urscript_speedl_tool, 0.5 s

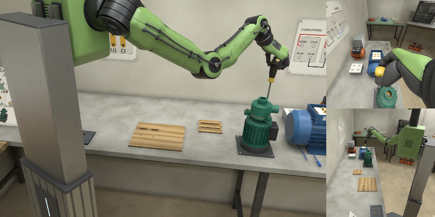R 479 382 1163, 13 88 47, 90 9 -42, 23, tips 15 27 124, 24 64 125, 6 67 124, -10 42 57. Base. Camera 767, 1 46 89, 100 -2 0

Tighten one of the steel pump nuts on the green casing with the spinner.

speedl(in_tool([-0.002, -0.002, 0.000, -0.04, 0.26, 0.07]), a=5)
rq_move(233)
set_thumb([0.000, 0.000, 0.000])
set_index([0.000, 0.000, 0.000])
set_middle([0.000, 0.000, 0.000])
set_ring([0.000, 0.000, 0.000])
set_base([0.000, 0.000, 0.000])
